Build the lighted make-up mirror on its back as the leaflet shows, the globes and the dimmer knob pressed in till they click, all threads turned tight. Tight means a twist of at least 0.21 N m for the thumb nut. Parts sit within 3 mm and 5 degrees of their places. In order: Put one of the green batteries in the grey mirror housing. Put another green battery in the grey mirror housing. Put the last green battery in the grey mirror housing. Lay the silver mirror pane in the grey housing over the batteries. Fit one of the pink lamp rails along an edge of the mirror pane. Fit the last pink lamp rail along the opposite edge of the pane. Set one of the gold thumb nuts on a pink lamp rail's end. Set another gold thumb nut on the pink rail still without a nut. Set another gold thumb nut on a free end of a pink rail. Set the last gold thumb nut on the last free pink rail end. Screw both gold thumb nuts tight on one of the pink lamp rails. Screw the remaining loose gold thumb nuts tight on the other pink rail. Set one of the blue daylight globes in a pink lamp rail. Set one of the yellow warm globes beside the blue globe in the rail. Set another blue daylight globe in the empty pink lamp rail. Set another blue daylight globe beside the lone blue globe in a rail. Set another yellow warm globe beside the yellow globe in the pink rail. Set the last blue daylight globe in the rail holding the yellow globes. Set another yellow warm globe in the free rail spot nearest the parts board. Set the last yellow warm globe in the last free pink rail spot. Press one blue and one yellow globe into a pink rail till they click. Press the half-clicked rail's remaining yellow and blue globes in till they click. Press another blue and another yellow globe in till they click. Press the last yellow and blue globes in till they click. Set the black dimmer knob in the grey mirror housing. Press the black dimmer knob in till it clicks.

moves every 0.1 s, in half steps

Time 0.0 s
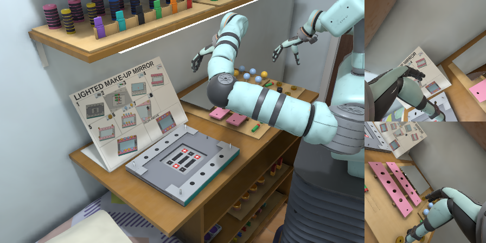C534 R604636561500600500411500546081t513490603i518589604m503590605e696611561 L516621512500600500589500454081t513510603i518411604m503410605e521598431

R500496497 L500496497
hold
R498498497
R493500493498498501500e489506508 L502498496
R487502492495498503500e485512510
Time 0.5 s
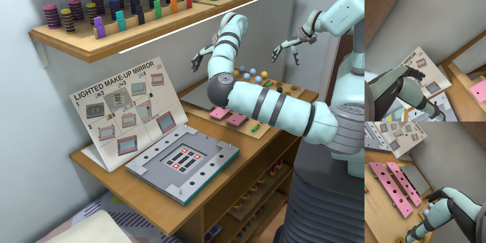C534 R603637560500600499411500546081t513490603i518589604m503590605e695612562 L516620512500600500589500454081t513510603i518411604m503410605e521598431

R481504491493498505500e482514513
R475504489492496503500e474512519
R468504486492494503500e465512523
R464504484492494503500e461514525
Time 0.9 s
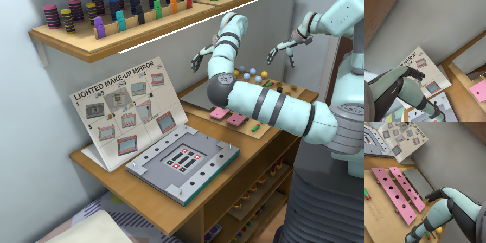C534 R597638558498600493410501543081t513490603i518589604m503590605e689614566 L516621512500600500589500454081t513510603i518411604m503410605e521598431

R461504483492494503500e457510526
R457504481494494502500e451508525 Le500502500
R456502480494494502500e447504526 Le501500502
R454500481496494501500e446498524 Le501500502
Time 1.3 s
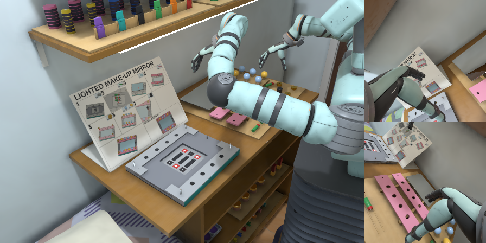C534 R587640554497599488408502539081t513490603i518589604m503590605e679616572 L516621512500600500589500454081t513510603i518411604m503410605e521597431

R456498483497494500500e445492522 Le500502500
R457494484499494498500e445488520 Le501502504
R459492487500496497500e446482517 Le501502504
R460490492503500498500
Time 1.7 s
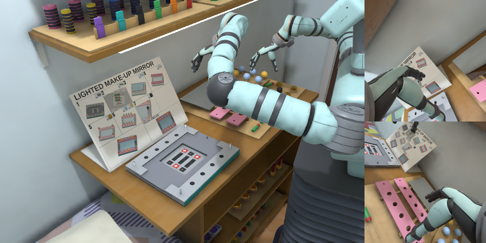C534 R578640552499599487407504535081t513490603i518589604m503590605e667612576 L516621512500600500589500454081t513510603i518411604m503410605e521597431

R465488496504502499500e455470510
R468484500506502498500e463466507
R473482507506504498500e465466503
R478480511507508500500e470466499
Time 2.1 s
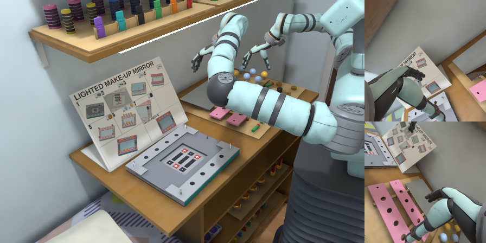C534 R570637553502600491407505537081t513490603i518589604m503590605e658604577 L516621512500600500589500454081t513510603i518411604m503410605e521597431

R482478513507510500500e477468499
R486476515507510500500e483466497
R491476519507510500500e489468495
R494476519506510501500e494472495
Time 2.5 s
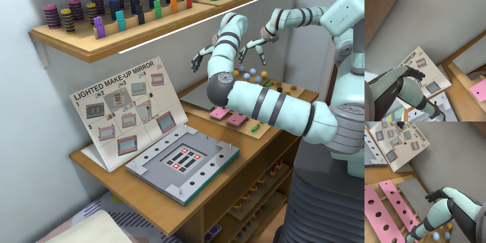C534 R566633557502600496411504545081t513490603i518589604m503590605e656596576 L516621512500600500589500454081t513510603i518411604m503410605e521597431

R496478518506510501500e495478496
R497480517504510502500e495484496
R499484513504508502500e498488497
R500486510504506502500e498488497
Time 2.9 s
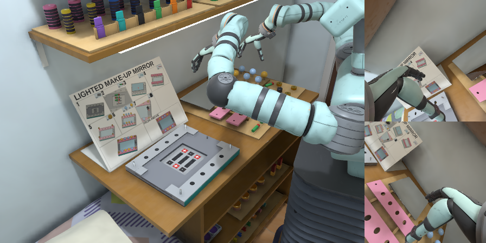C534 R565629561501600499414501551081t513490603i518589604m503590605e656591575 L516621512500600500589500454081t513510603i518411604m503410605e521597431

R500486507501506502500e498488497
R502490503
hold
hold
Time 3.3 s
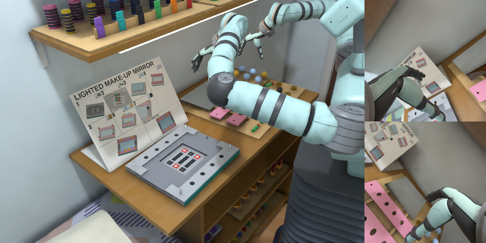C534 R565628563500600499416500554081t513490603i518589604m503590605e656590574 L516621512500600500589500454081t513510603i518411604m503410605e521597431

R500496497
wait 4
R502494496
R501492494
R501494494
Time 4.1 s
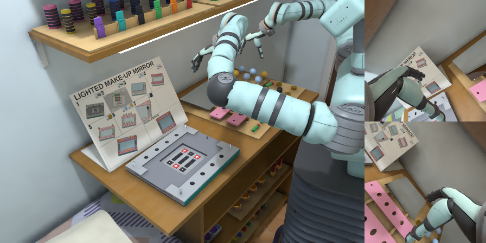C534 R565627563500600499416500554081t513490603i518589604m503590605e656590574 L516621512500600500589500454081t513510603i518411604m503410605e521597431

hold
hold
hold
R500506497e492514503 L500506497e498502501
R499524498502500499500e489534508 L499524498e493502497
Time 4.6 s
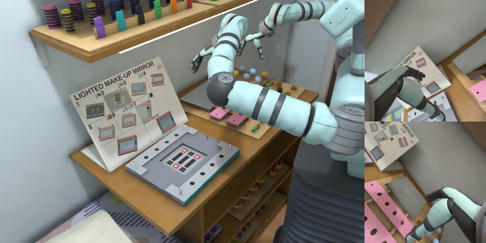C534 R565628562500600499416500554081t513490603i518589604m503590605e656591575 L516621512500600500589500454081t513510603i518411604m503410605e521597431

R497540500e487552509 L497542500499500498500e488508497
R497550500499500498500e488560511 L497550500e486516498
R499548498e491558509 L499548498e486520498
R502540499e493554507 L500540497e487520499
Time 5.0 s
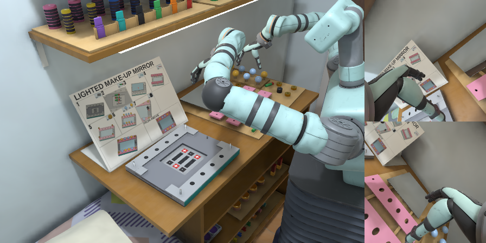C534 R564640563501600499416502554081t513490603i518589604m503590605e654602577 L515633513501600499589499454081t513510603i518411604m503410605e518600430

R504534495e493550507 L504534495e488522501
R504530495e493542505 L504528495e491518501
R503526498e495542503 L504526495e493512500
R505518497501500502500e495546503 L505518497e496510501
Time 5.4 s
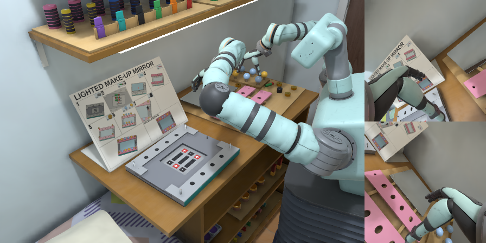C534 R565649563501600499416501554081t513490603i518589604m503590605e654612577 L516642512501600499589499454081t513510603i518411604m503410605e516603429

R504502495e497532502 L505500497501500502500e502496499
Re497512502 L507490495e503488498
R504492495
hold
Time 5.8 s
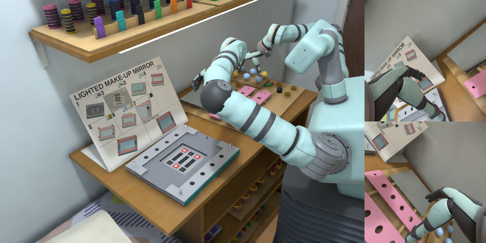C534 R566648562500600500416500554081t513490603i518589604m503590605e654615577 L516641512499600500589500454081t513510603i518411604m503410605e517601429

hold
R498500501500500500500
Lm500503500
Li498500500m500520498
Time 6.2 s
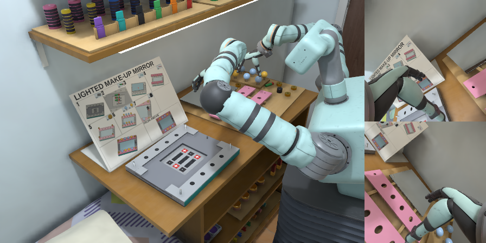C534 R565648563500600500416500554081t513490603i518589604m503590605e654616577 L516642512500600500589500454081t513510603i518411604m503412605e517602429

Li496500500m500543483
Li495500500m501548463
Lm502532462
R500498497 Lm502513475
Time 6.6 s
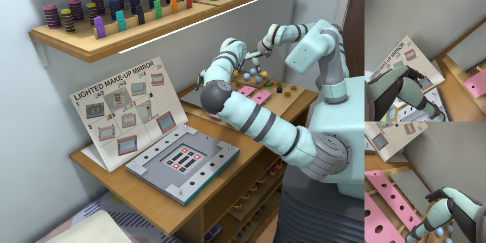C534 R565648563500600500416500554081t513490603i518589604m503590605e654615577 L516641512500600500589500454061t513510603i513412604m505462570e517602429

hold
Lm500501495
Lt500499501i500502501
R510500510 L519506499500516500500t500493501i500507501
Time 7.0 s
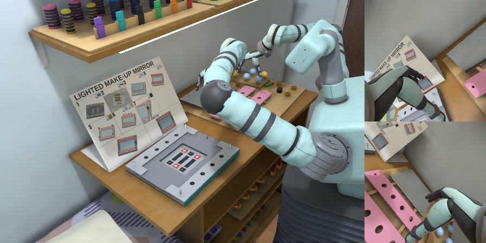C534 R566649563500600500416500554081t513490603i518589604m503590605e654616577 L517642512500600500588500452059t513510603i513414605m505463563e517602429

R521504529 L541518503500534500500t500489501i500511501
R536508550 L563530506500554500500t500488501i500505500
R550512570 L581538511502570499500i500504500
R556512578 L590542512500576497500t500502500
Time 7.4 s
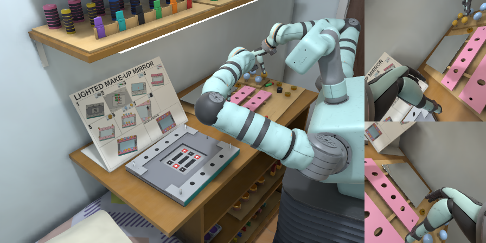C534 R574651576500600500416500554081t513490603i518589604m503590605e667607568 L532649515500600500558500419042t513497606i513422605m505463562e513610429

R553512578 L590544512499576498500t500507498i500501500
R543510563 L590544512500576500500t500501499i500501500
R527506542 L590544512502578499500t500498499
R514502520 L590544512500578497500t500496500
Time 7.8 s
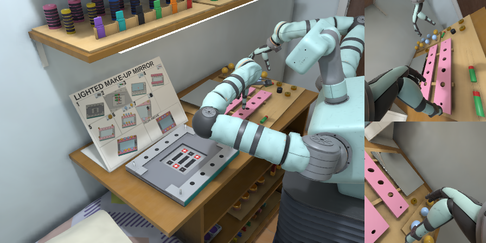C534 R582654589500600499416500554081t513490603i518589604m503590605e674603561 L552660518499600500503500400044t513500605i513423606m505463562e510625434

L590544509500578497500t500499500i500501500
R502496499 L590544509500578497500t500495500i500506500m500500499e521580547
L590542512499576498500t499500500i500499500m501500500e530576552
L570538509500558500500t500496500i500503500m500500499
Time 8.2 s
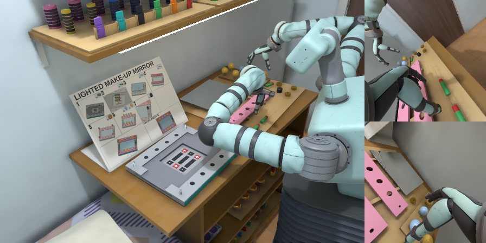C534 R582654589500600500416500554081t513490603i518589604m503590605e675603561 L571670521500600499448499414040t513498605i513426606m505463562e515640444

L545532505502538499500t500501500i500497500m500500501
R502496496 L524518500502520499500
L508506497t500501500
L500500497500502500500
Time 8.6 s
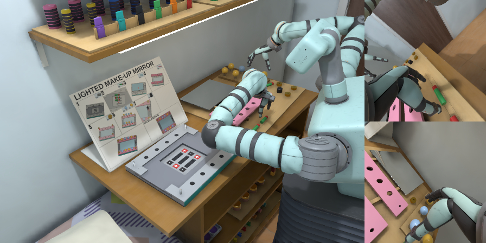C534 R582654589500600500416500554081t513490603i518589604m503590605e675603561 L575673522500600500438500422041t513498605i513424606m505463563e518646448

hold
hold
hold
L502496496
L502494496
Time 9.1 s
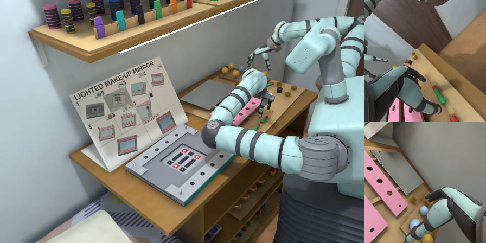C534 R582654589500600500416500554081t513490603i518589604m503590605e675603561 L576673522500600499437500422041t513498605i513424606m505463563e518646448

R500496497 L501494494
hold
hold
L503516498
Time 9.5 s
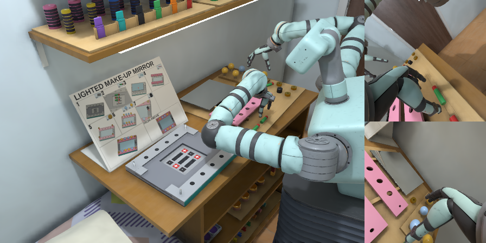C534 R582654589500600500416500554081t513490603i518589604m503590605e675603561 L576674522500600499437500422041t513498605i513424606m505463563e518646448

L504534499
L504538499
L503532498502500499500
L500516497
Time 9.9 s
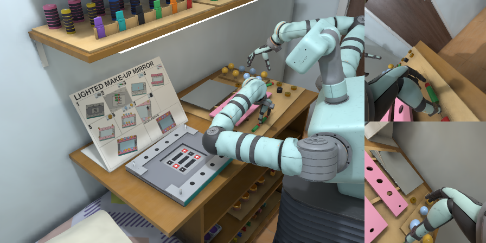C534 R582654589500600500416500554081t513490603i518589604m503590605e675603561 L576682522501600500437500422041t513498605i513424606m505463563e518652447

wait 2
Lt500498500i500501500
Lt500493500i500507500
Lt500489500i500511500
Lt500490500i500510500
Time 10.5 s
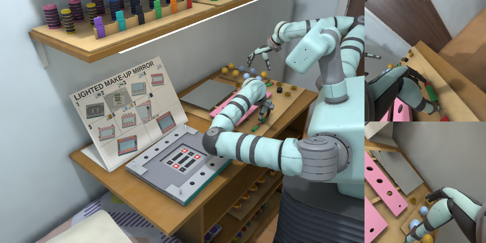C534 R582654589500600500416500554081t513490603i518589604m503590605e675603561 L576682522501600500437500422033t513492605i513429606m505463563e518652447

Lt500491500i500510500
Lt500501500i500502500m500500499
Lt501496499i501506499m500500498
Lt501491499i501510499m500500497
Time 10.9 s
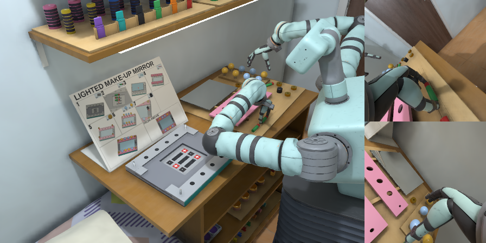C534 R582654589500600500416500554081t513490603i518589604m503590605e675603561 L576682522501600500437500422031t513492605i513432606m505463562e518652447

Li501509499
L500494497t501487499i501511499m500500497
L500488497t500487499
L502472496m500500497
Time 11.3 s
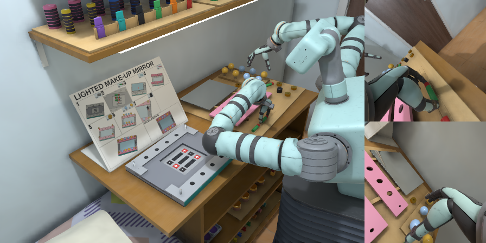C534 R582654589500600500416500554081t513490603i518589604m503590605e675603561 L576681522501600500437500422030t513490605i513433606m505463559e518652447

L498456494i500512499
L475452479
L448456458t501488499i501512498m500500497
L424472439500502500500
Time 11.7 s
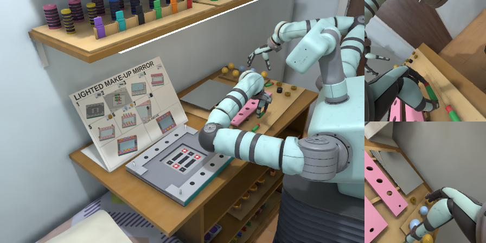C534 R582654589500600500416500554081t513490603i518589604m503590605e675603561 L570672517500600500437500422030t512490605i512433606m505463556e514646442

L409490427
L404498424m500500498e465520402
L404500424
L404500424498502501500
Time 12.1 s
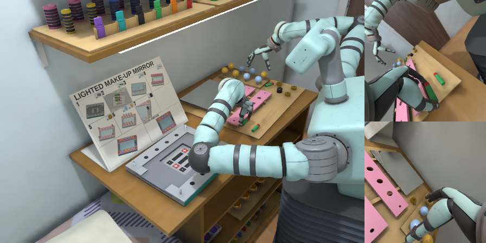C534 R582654589500600500416500554081t513490603i518589604m503590605e675603561 L550671501501600501437501423030t513490605i513433605m505463554e506648420

L403500422
L403500422
L404498424
L404498424498502501500
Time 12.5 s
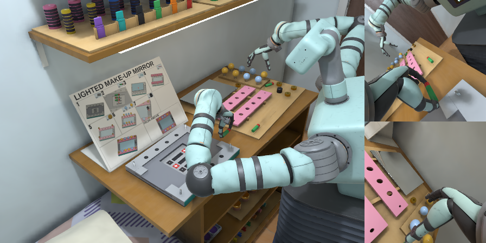C534 R582654589500600500416500554081t513490603i518589604m503590605e675603561 L528671484500600501436501423030t513490605i513433605m505463553e505648399

L401500423
L401500423
L404502424
L413504430
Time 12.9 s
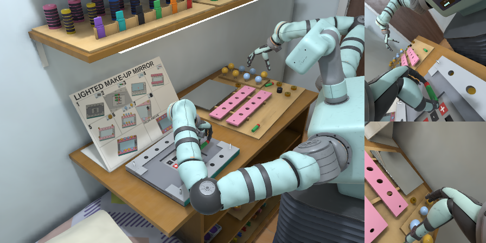C534 R582654589500600500416500554081t513490603i518589604m503590605e675603561 L507672468500600501436501424030t513490605i513433605m505463553e507647384

L427508442498502501500
L456516465
L482522486
L495514493
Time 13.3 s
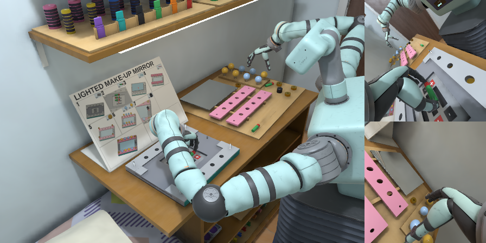C534 R582654589500600500416500554081t513490603i518589604m503590605e675603561 L496675460500600500435500424030t513490605i513433605m505463553e508648380

L500504497
hold
hold
hold
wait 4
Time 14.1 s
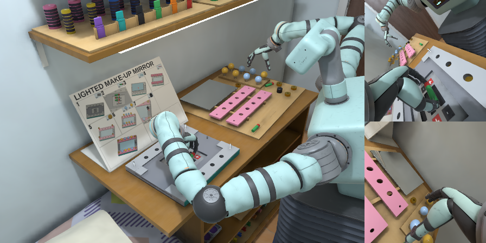C534 R582654589500600500416500554081t513490603i518589604m503590605e675603561 L496676459500600500435500424030t513490605i513433605m505463553e509648379

L504510499
L504522499502498499500
L503524498
L502518499
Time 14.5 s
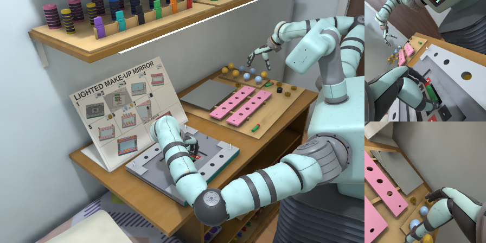C534 R582654589500600500416500554081t513490603i518589604m503590605e675603561 L496680459500600500436501424030t513490605i513433605m505463553e509650379

L502510499
hold
hold
hold
hold
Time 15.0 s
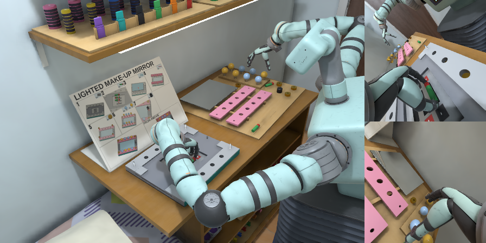C534 R582654589500600500416500554081t513490603i518589604m503590605e675603561 L496682459500600500436501424030t513490605i513433605m505463553e509651379

Lt500494500i500506500
Lt499500500i500501500
Lt500501500i500499500
L502498499t500501500i500498500
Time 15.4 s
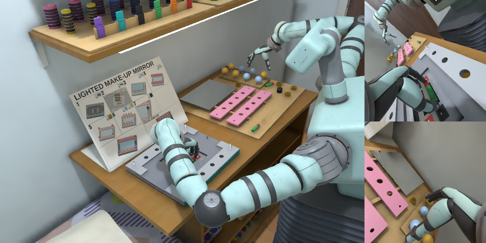C534 R582654589500600500416500554081t513490603i518589604m503590605e675603561 L496682459500600500436501424032t512492605i513431605m505463553e509651379

Lt500502500i500498500
Lt500503500i500497500
Lt500506500i500494500m500500503
Lt501507500m500500505
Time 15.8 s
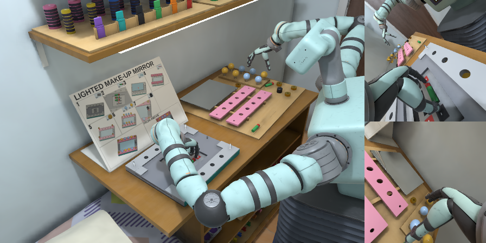C534 R582654589500600500416500554081t513490603i518589604m503590605e675603561 L496682460500600500436501424038t512496605i513427605m505463554e509651379

Lm500500507
Lt500502500
L502484499t500499500m500500504
L502462499t500498500
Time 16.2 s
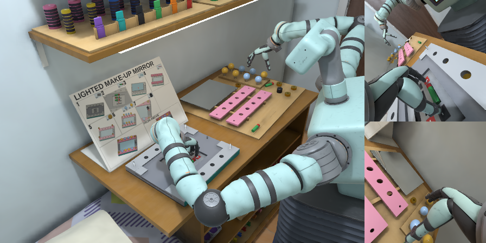C534 R582654589500600500416500554081t513490603i518589604m503590605e675603561 L496680460500600500436501424042t513499605i513425605m505463561e509651379

L513446505500500503500t500498500m500500502
L533438518
L557448535
L580472553
